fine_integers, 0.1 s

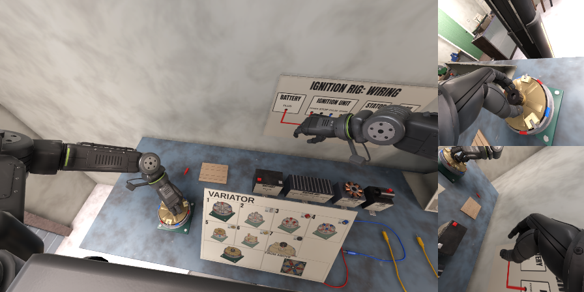R 512 -208 332, 38 0 -92, 32 94 13, 16, tips 13 19 104, 13 59 106, 5 36 62, -9 34 55, -18 33 50. L 327 205 103, 1 1 -100, 62 79 1, 37, tips 13 -14 104, 20 -64 105, 5 -64 105, -8 -34 53, -18 -33 48. Base. Camera 129 9 739, 62 7 -78, 12 -99 0
51195,-20843,33172,4777,27115,982,1627,1308,1896,10431,1285,5948,10574,543,3618,6229,-868,3385,5524,-1816,3255,5012,32676,20461,10345,10280,29662,167,3695,1305,-1439,10443,2004,-6388,10546,536,-6400,10540,-850,-3407,5348,-1845,-3324,4840,0,0,0

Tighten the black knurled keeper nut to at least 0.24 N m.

51197,-20851,33176,4774,27108,965,1664,1323,1889,10431,1280,5891,10571,539,3613,6232,-871,3389,5519,-1780,3303,4981,32633,20531,10389,1293,31376,48,3735,1349,-1457,10445,2072,-6466,10543,535,-6431,10540,-850,-3407,5524,-1842,-3341,4913,-6,-7,-3
